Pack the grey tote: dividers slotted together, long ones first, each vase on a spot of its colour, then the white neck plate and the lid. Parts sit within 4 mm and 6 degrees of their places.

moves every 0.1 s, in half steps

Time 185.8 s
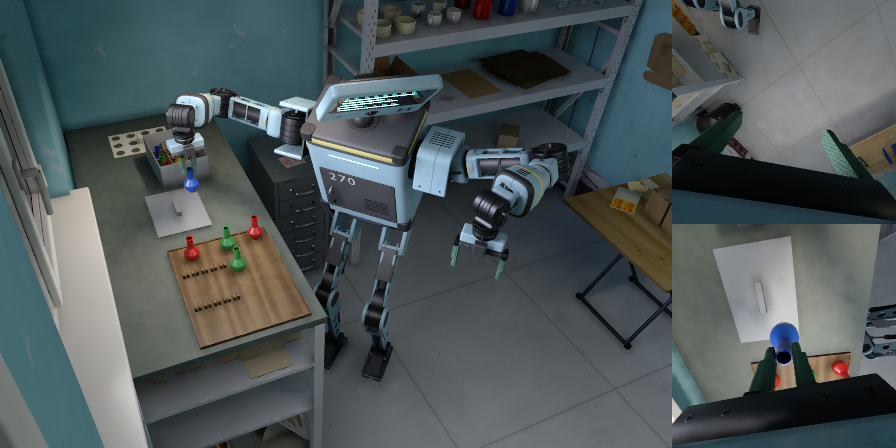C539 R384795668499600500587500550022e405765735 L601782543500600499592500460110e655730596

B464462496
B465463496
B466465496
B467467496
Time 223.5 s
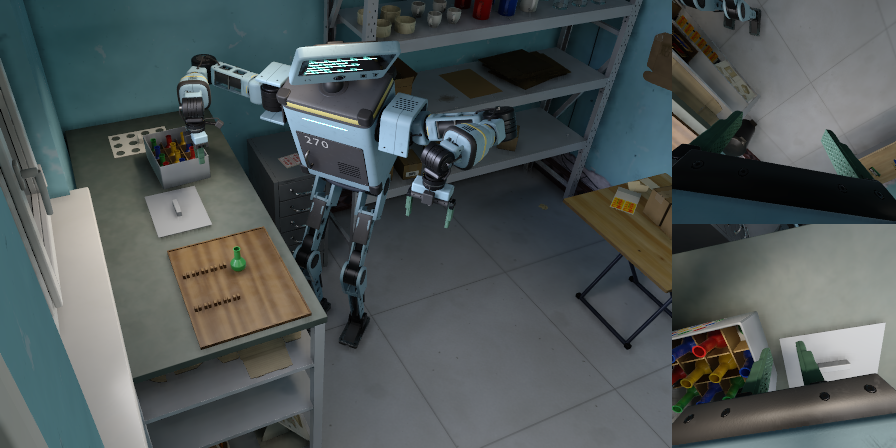C539 R385813709499600501547501412034e381759788 L576782593500600499590500457110e631730647

R543500396
R543500396
R543498398
R543498398e474508379
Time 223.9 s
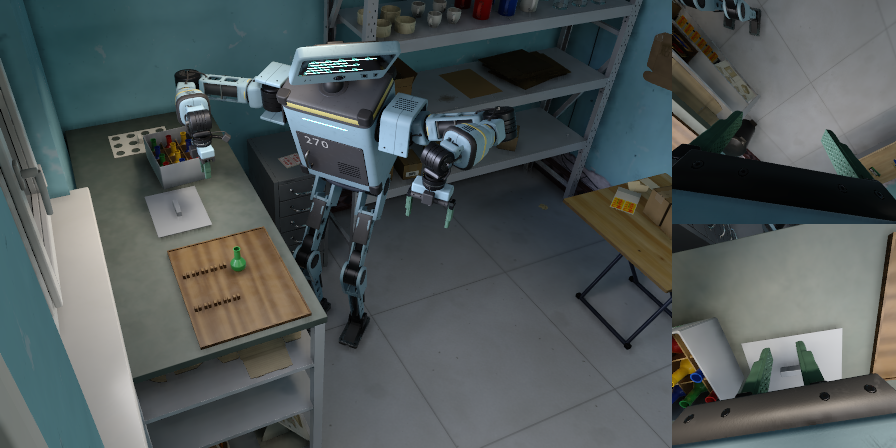C539 R394813689500600501547501411034e370762762 L576782593500600499590500457110e631730647

R543500396498498500503e486504375
R543500396e494504380
R543500398500500500500e504506380
R543498398e515504383
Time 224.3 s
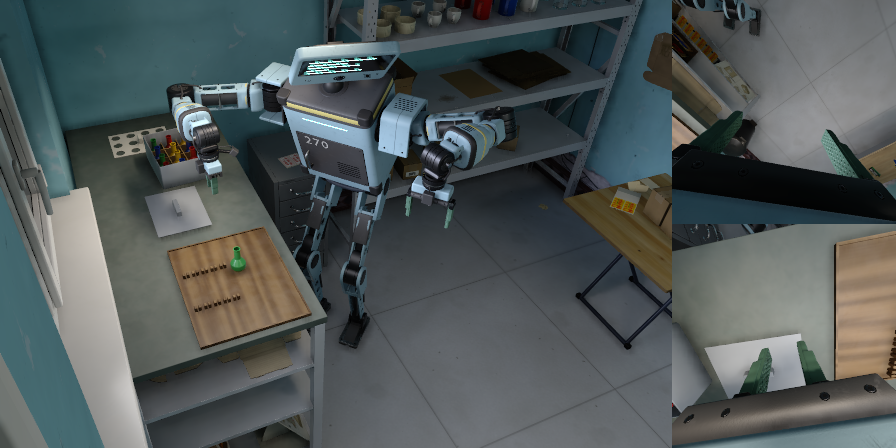C539 R404813664500600501547501412037e369763735 L576782593500600499590500457110e631730647

R543500396e521502391
R543500396
R545500398
R543498398
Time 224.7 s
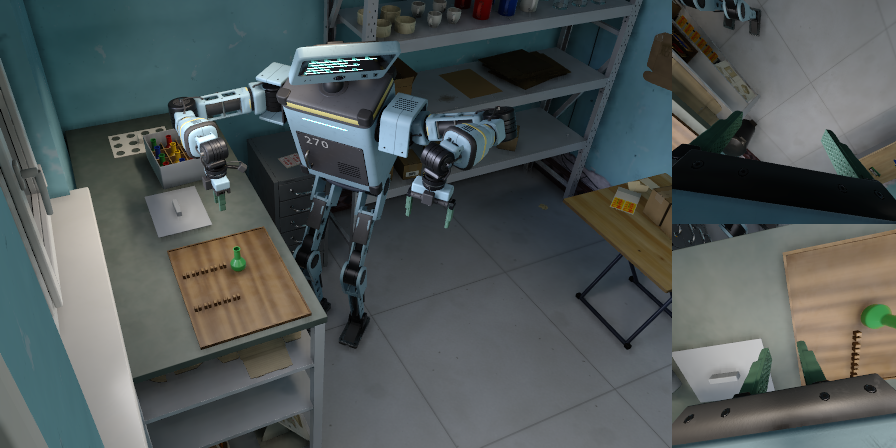C539 R414813641499600501547502412037e375763710 L576782593500600499590500457110e631730647

R543500398498500500503
R543500398
R543500398
R543500398498500498500e572490417
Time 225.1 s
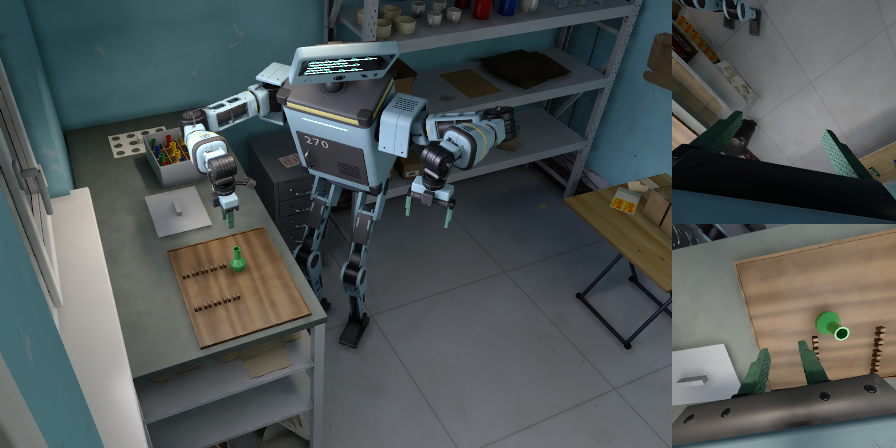C539 R423813619500600501547501412040e388764690 L576782593500600499590500457110e631730647

R541502400
R538502406
R529510431
R514518459
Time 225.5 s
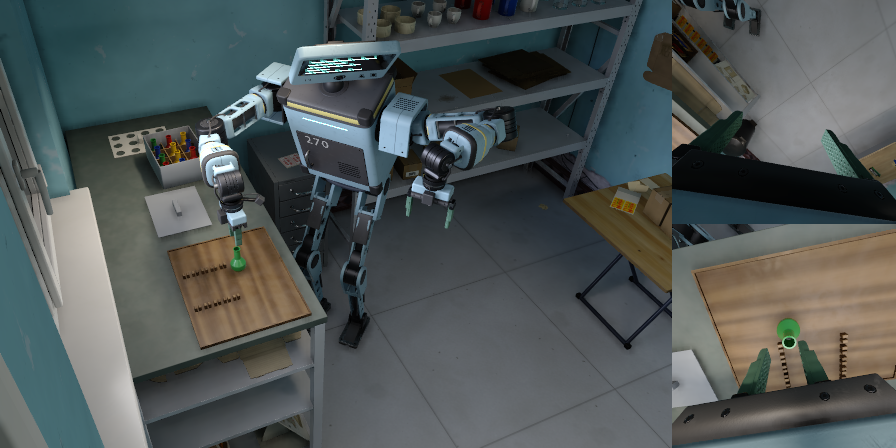C539 R431814601500600501547501412040e405762675 L576782592500600500590500457110e631730647

R501520484
R498510496
hold
hold
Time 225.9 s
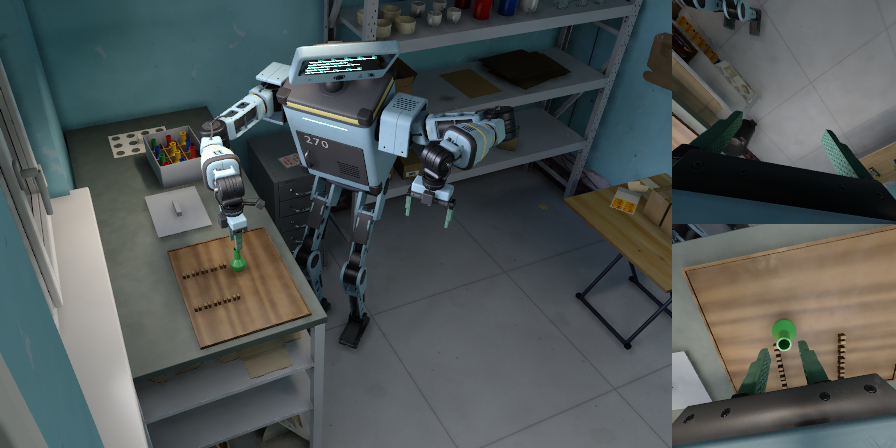C539 R431816600500600500547500412040e407764673 L576782593500600499590500457110e631730647

R500510500
R500520500
R500530500
R500534500
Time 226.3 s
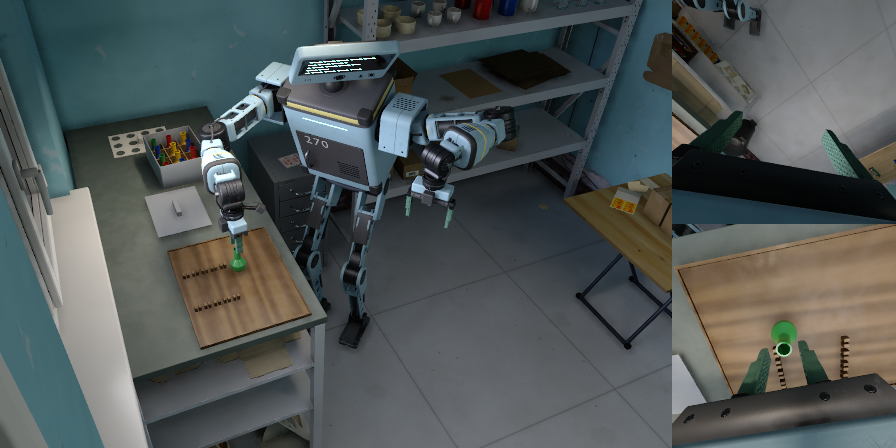C539 R431821600500600500547500412040e407766673 L576782593500600499590500457110e631730647

R500530500
R498522500
R498512500
R500506500
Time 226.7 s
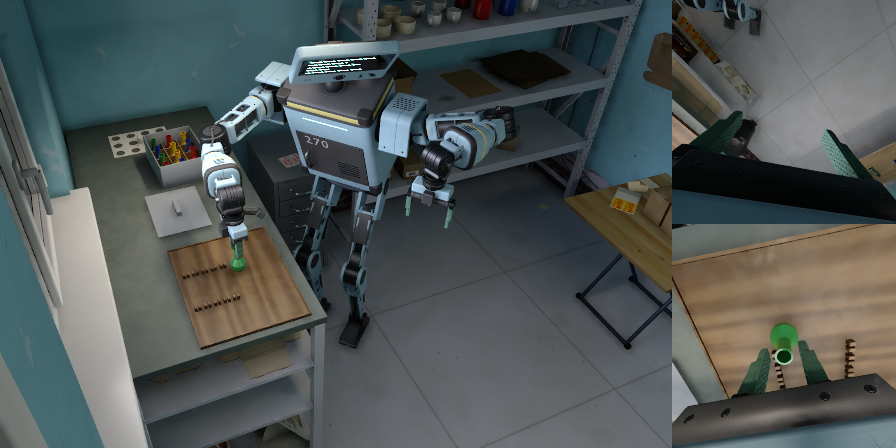C539 R431825600500600500547500412040e407768673 L576782593500600499590500457110e631730647

hold
R500500500500500500461
hold
hold
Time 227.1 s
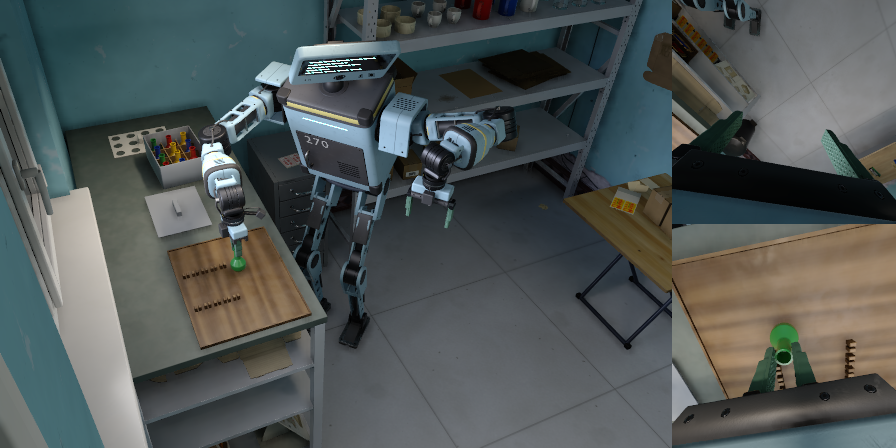C539 R431825600500600500547500412022e407769674 L576782593500600499590500457110e631730647

hold
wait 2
R500488500
R500470500
R498442506e490464502
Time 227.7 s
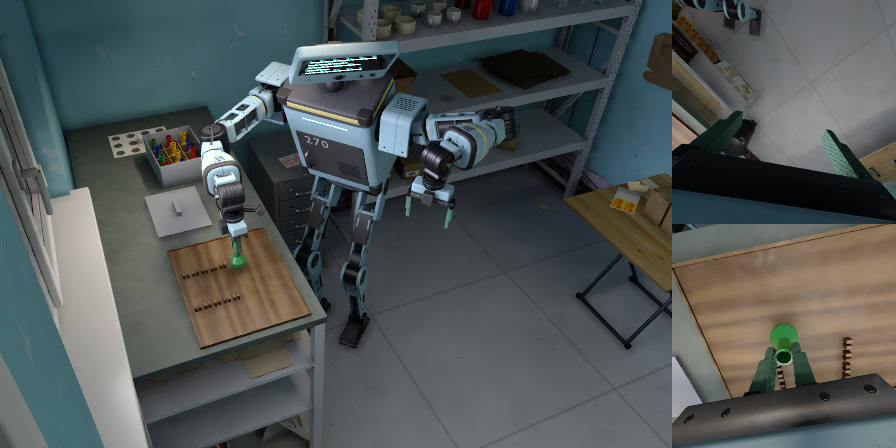C539 R431821600500600500547500412022e407767674 L576782593500600499590500457110e631730647

R493422518
R484414541
R477420561
R468436580
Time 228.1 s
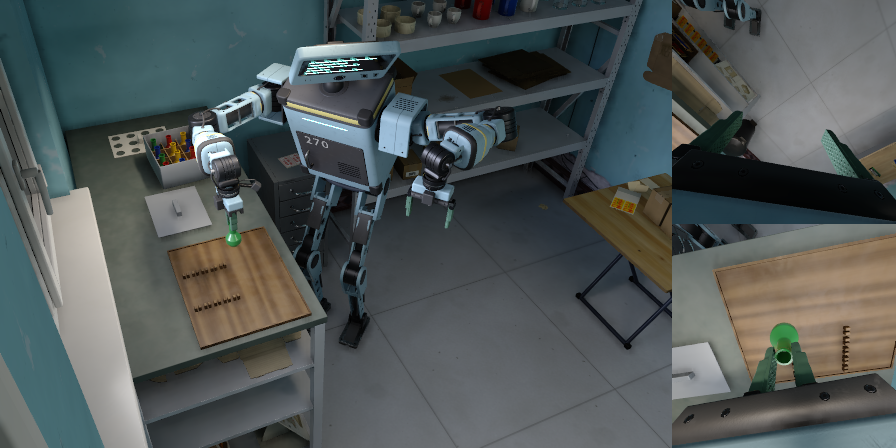C539 R427803610500600500547500412022e399759679 L576782593500600499590500457110e631730647

R462454592
R459470598502500500500e430488577
R459482602e434492583
R459490604e440500587
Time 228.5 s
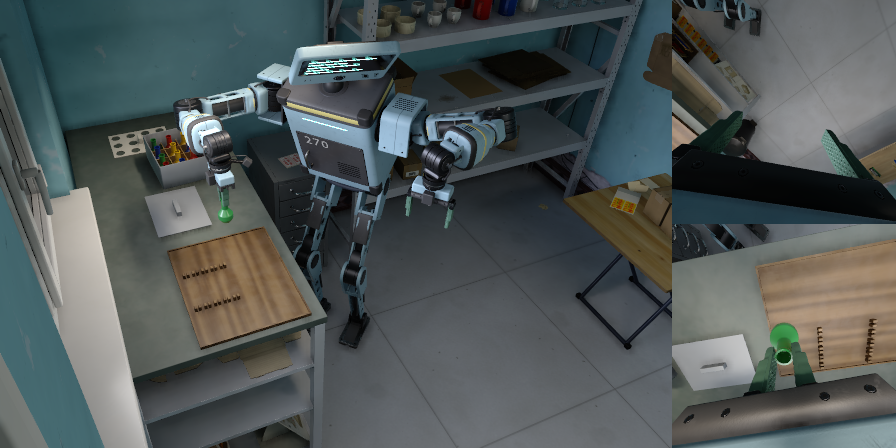C539 R418797631500600500547500412022e384756696 L576782593500600500590500457110e631730647

R459498604e446504591
R459500604502500500500
R457502604
R457502604
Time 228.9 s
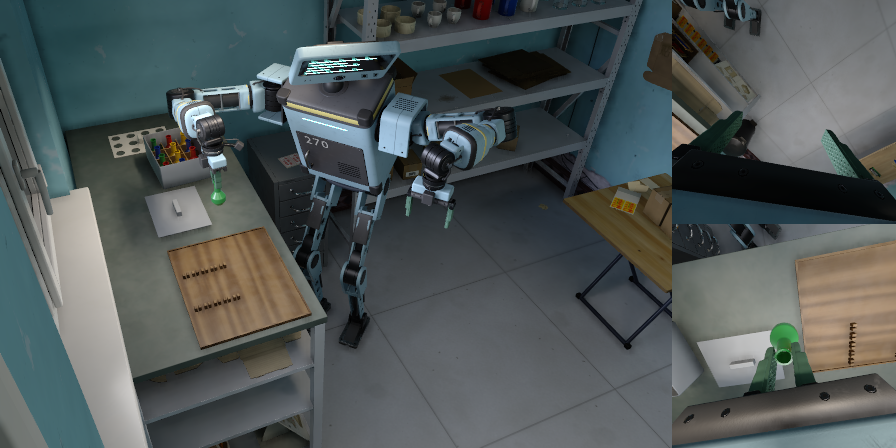C539 R409797654500600500547500412022e373757717 L576782593500600500590500457110e631730647

R457502604
R459502604
R459502604
R459500602
